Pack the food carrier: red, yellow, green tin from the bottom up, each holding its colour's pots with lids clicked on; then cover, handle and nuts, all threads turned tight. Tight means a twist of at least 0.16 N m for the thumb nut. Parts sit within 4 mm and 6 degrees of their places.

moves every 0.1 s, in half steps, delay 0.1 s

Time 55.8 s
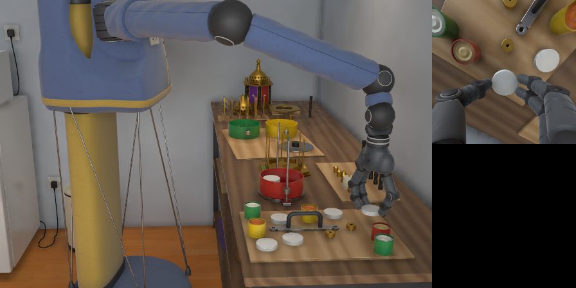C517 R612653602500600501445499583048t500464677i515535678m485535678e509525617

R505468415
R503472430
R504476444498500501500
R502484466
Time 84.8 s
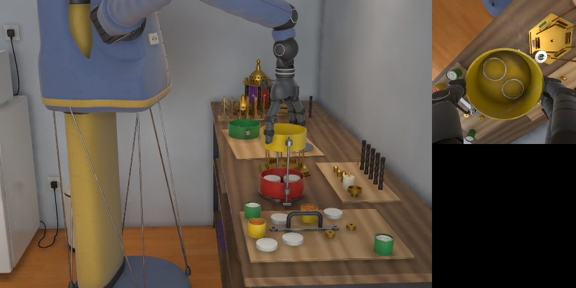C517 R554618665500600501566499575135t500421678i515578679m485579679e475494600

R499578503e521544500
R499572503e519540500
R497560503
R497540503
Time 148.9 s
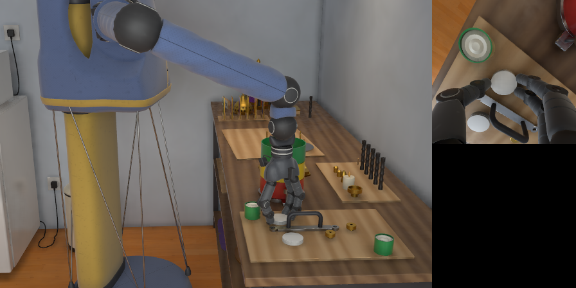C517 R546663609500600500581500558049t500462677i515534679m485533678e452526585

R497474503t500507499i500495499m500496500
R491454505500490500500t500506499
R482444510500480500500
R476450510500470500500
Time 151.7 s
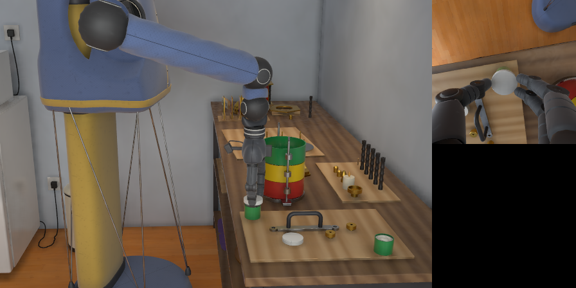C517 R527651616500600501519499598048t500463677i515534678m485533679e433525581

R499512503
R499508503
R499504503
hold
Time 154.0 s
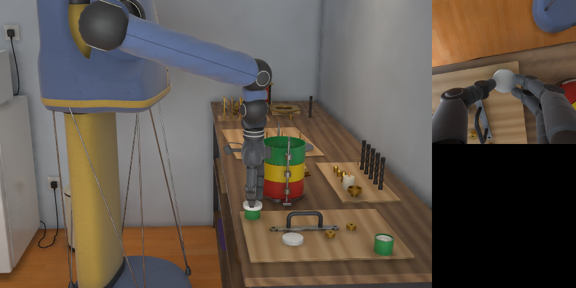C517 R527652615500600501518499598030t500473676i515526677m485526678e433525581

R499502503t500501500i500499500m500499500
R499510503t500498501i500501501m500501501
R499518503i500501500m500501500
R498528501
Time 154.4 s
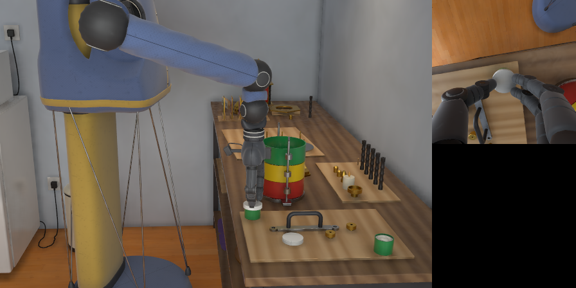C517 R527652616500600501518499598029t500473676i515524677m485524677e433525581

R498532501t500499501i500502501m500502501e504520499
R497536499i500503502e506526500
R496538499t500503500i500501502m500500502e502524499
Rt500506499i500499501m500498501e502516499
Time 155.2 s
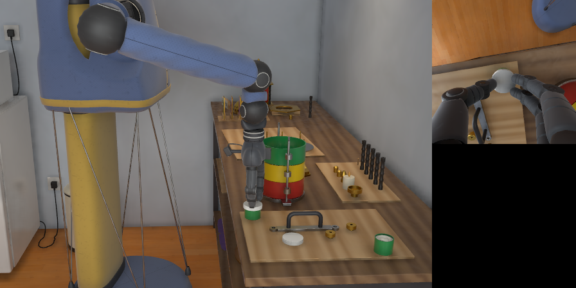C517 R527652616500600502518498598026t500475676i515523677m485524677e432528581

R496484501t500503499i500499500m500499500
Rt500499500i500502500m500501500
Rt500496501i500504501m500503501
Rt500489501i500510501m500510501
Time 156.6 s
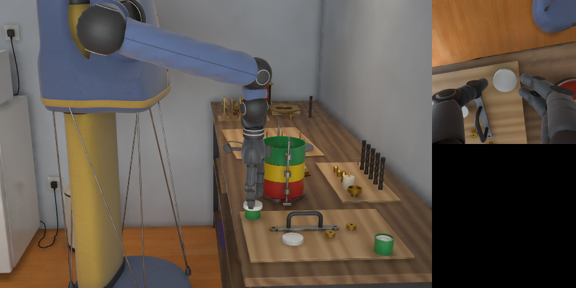C517 R527651615500600501518499598064t500456677i515542678m485543678e431527581

R501522502
R499514503
hold
hold
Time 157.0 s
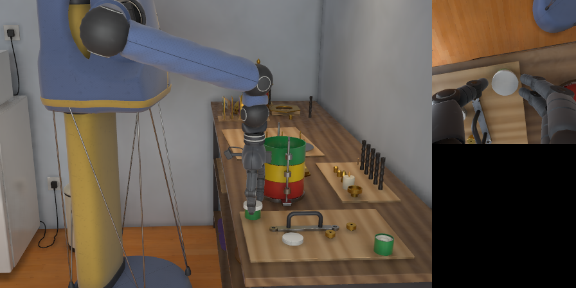C517 R527655615500600501518499598064t500456677i515542678m485543678e433528581

Rt500505500i500495500m500496500
Rt500512500i500488500m500488500
Rt500512500i500488500m500488500
Rt500512500i500488500m500488500
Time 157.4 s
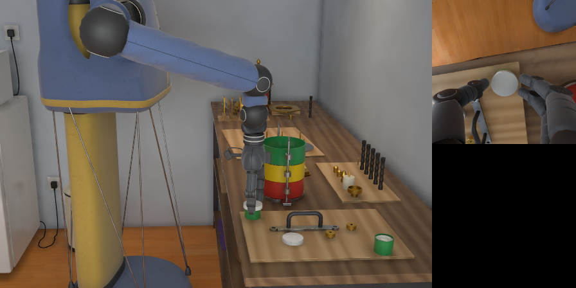C517 R527655616500600501518499598055t500461677i515538678m485539678e433528581

Rt500502499i500498499m500501500
Rt500505498i500496498m500499499
Rt500508497i500494497m500496498
Ri500493498
R499494503t500509498i500492499m500494499
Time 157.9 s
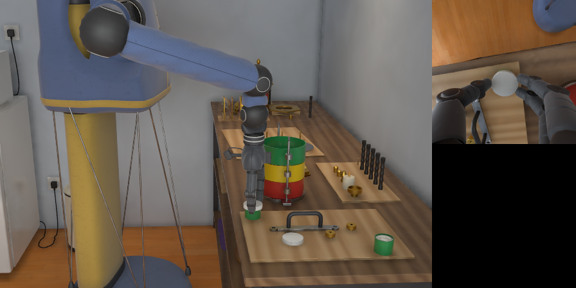C517 R527655616500600501518499598048t500464677i515535678m485535678e433528581

R499482503
R499464503
R499438503i500492498e485484498
R499412503e480476498
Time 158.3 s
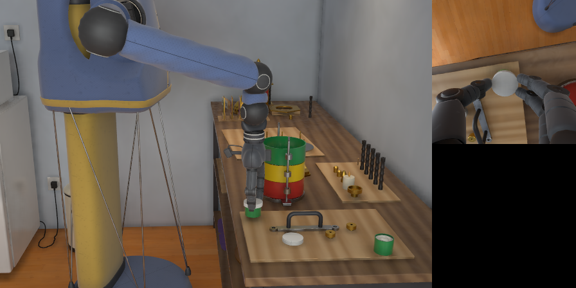C517 R527652615500600501518499598048t500465677i515535679m485535678e432528581

R499394503e485476500
R499390504e487478500
R500404508e496482501
R502416514e498482501
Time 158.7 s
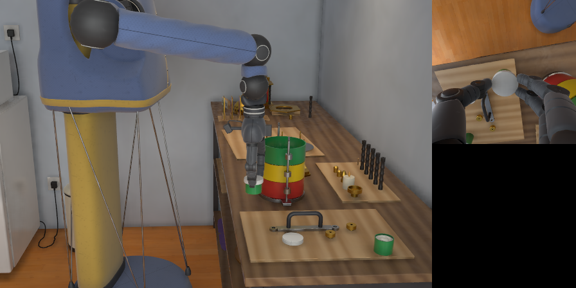C517 R527633616501600501518499598048t500464677i515535678m485535678e427523580

R507426521e509472503
R517430547e530458508
R526436576e552446513
R534448596e571436520
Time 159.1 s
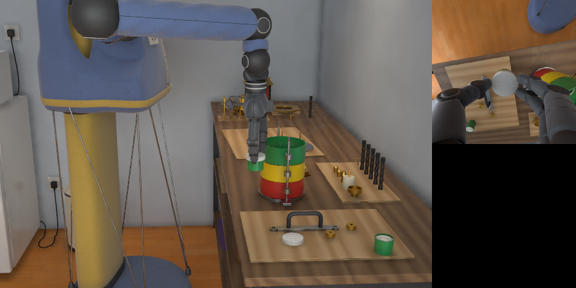C517 R530616622501600501518499598048t500464677i515535678m485535678e433514582

R536460602e577438524
R537464604e576434529
R533466601e573438532
R535464600e573446534
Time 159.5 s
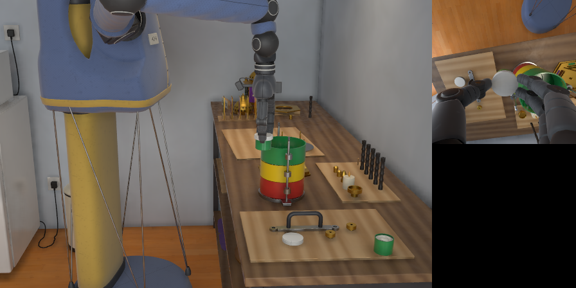C517 R538607643500600500518500598048t500464677i515535678m485535678e450499588

R532472597e571460534
R528494581e563480528
R521518560e550498520
R510528532
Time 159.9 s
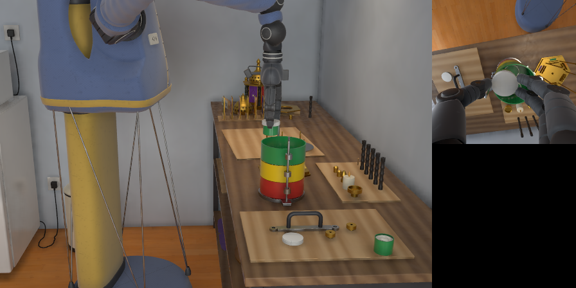C517 R544604660500600500518500598048t500464677i515535678m485535678e462492594

R502524512
R497512505
R497502503
hold
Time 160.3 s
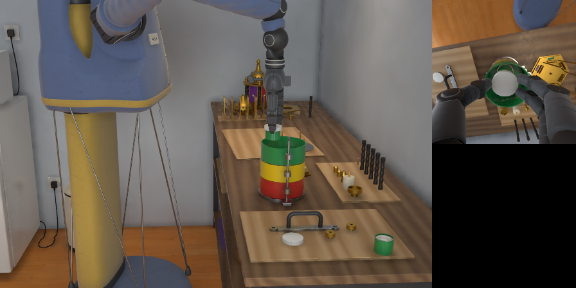C517 R545609664500600501518499598048t500464677i515535678m485535678e467494596

hold
hold
hold
hold
R503518503500498506500
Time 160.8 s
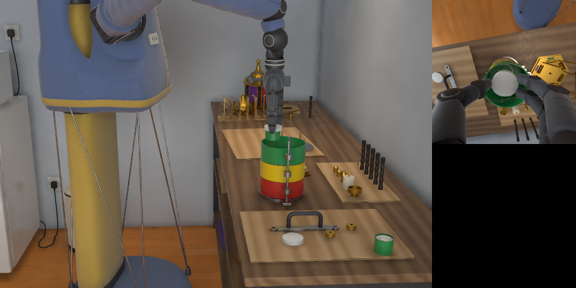C517 R545609664500600501518499598048t500464677i515535678m485535678e467494596

R508538506500498515500
R510552505500500515500
R506550505e533518513
R499540503499500503500
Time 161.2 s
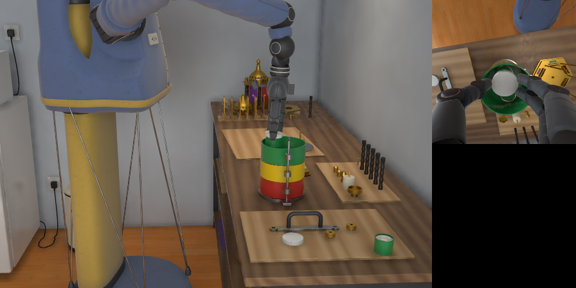C517 R547618664492600501518500598048t500464677i515535678m485535678e475497599

R497524503
R497514503
R499512503
hold
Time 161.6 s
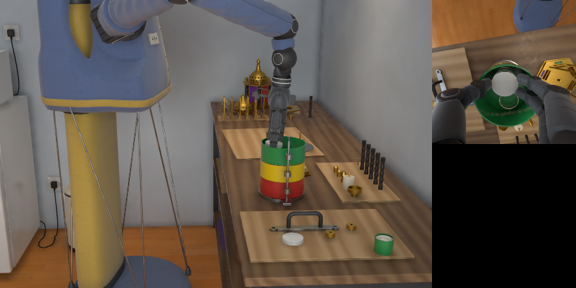C517 R547624664491600501518501598048t500464677i515535678m485535678e477498599

hold
R499496503
hold
Rt500506499i500494499m500496499
Rt500502500i500498500m500498500
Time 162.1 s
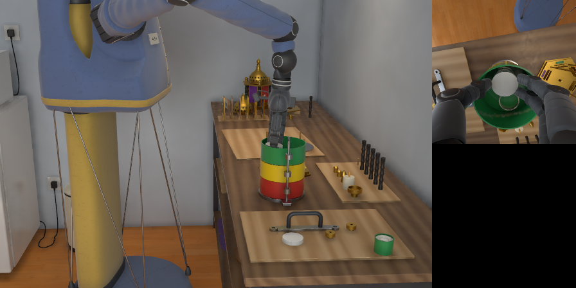C517 R547625664491600501518501598048t500464677i515535678m485535678e477499599

Rt500499500i500501500m500501500
Rt500498500i500502500m500502500
Rt500497500i500503500m500504500
Rt500496500i500504500m500504500
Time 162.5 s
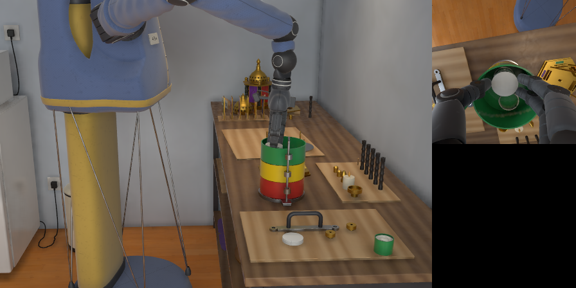C517 R547625664491600501518501598051t500463677i515537679m485536678e477499599

hold
Rt500496500m500501500
hold
Rt500496500
hold
R497486503t500496500
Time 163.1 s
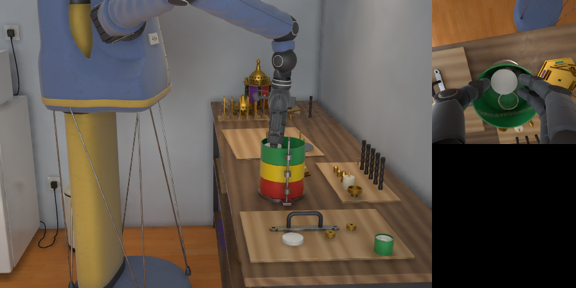C517 R547625664491600501518501598056t500460677i515539678m485539678e477499599

R496470501501500497500i500503500
R494446500500498492500t500497500i500501500
R487432492499496490500e447480479
R466440471501484489500t500501500i500499500e421490468
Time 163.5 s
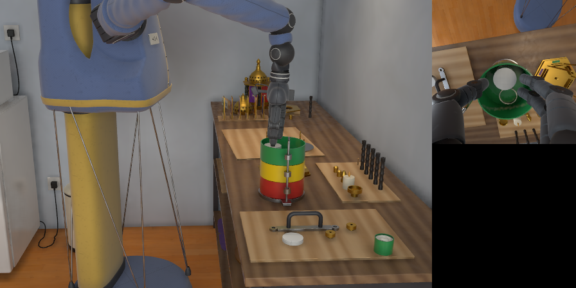C517 R546617664495600501517500599061t500457677i515541679m485539678e474497598

R445464446501472491500t500497500i500504500m500505500e396512455
R430496430501466496500e393532454
R431518425499464498500
R445532425498464501500
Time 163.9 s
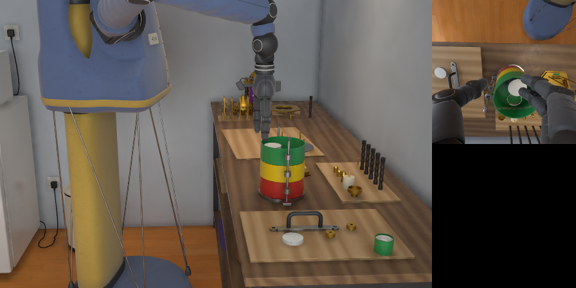C517 R533613650501600502493498600067t500454676i515544678m485544678e449501588

R461534422498464501500
R479532421498462501500e444536482
R491534419498462501500e456528487
R503534417498462501500
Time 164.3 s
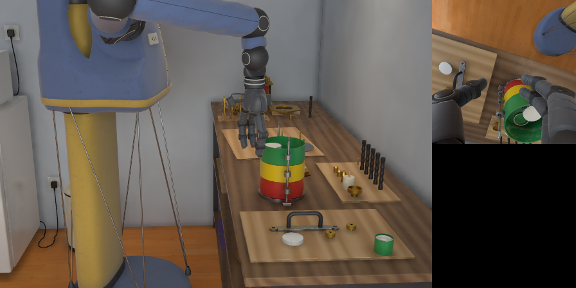C517 R528621632500600502466498594068t500454676i515544678m485544678e436508583

R513536414498464501500
R526536414497464499500
R532536415497462499500e511508501
R540536412497462499500e522502504
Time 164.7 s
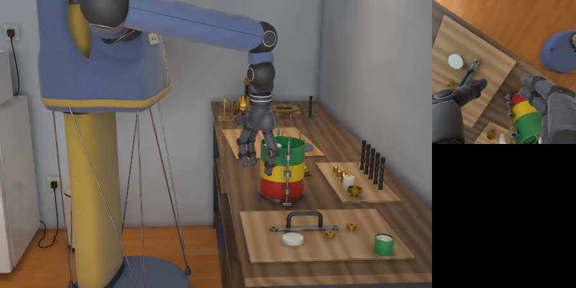C517 R532628616499600502445498584068t500454676i515544678m485544678e434512582

R543534411497462499500e531502505
R544536413497464499500e538502507
R544536413497464497500e545502509
R545534415497464497500
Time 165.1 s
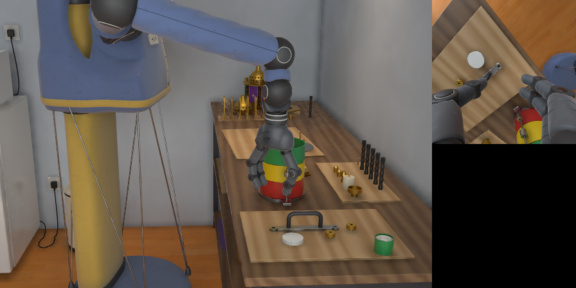C517 R541637597498600502424498566068t500454676i515544678m485544678e440512583

R543532417497464497500
R539532429497470499500e547524508
R531528444497476499500e537538505
R518524469497486499500e521538502
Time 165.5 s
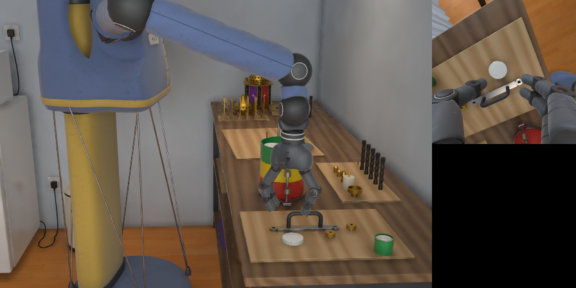C517 R550646579498600501410498544068t500454676i515544678m485544678e451515585

R507520489497494499500e513532500
Re506516500
R499500504
R501496504499500498500
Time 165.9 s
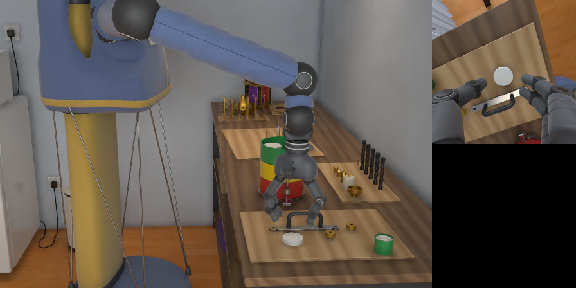C517 R551649577499600501409499541068t500454676i515544678m485544678e452519585

hold
R499496503
hold
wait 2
R499516504500496500500e513520502
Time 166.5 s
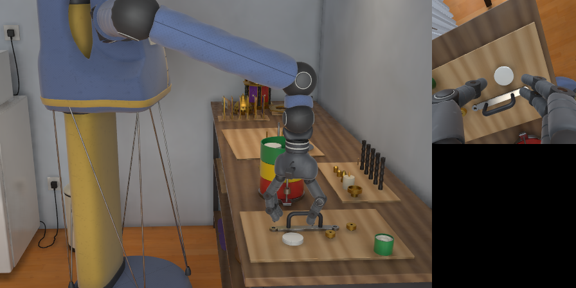C517 R551649577499600501409499541068t500454676i515544678m485544678e451519585

R500536506500494500500e515536502
R502548506500492500500e515536502
R501544504499492498500
R501534504499494498500
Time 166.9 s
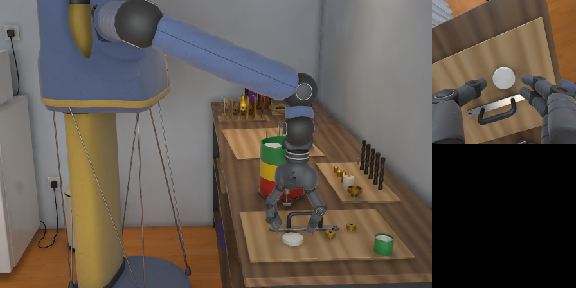C517 R552657577499600501407499537068t500454676i515544678m485544678e453523585

R497522503e511522503
R499514503500498500500e509524501
R497512503e507526502
R499508503
